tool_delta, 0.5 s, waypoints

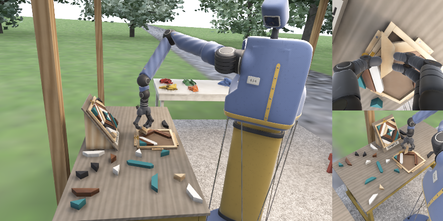R -125 747 1582, -1 100 0, 75 1 66, 25, tips 0 -25 159, 15 22 160, -15 22 161. Base. Camera 1659, 2 35 94, 100 -6 0

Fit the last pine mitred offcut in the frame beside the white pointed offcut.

R400498499500499477485t500509496i500493497m500492497 B500500500
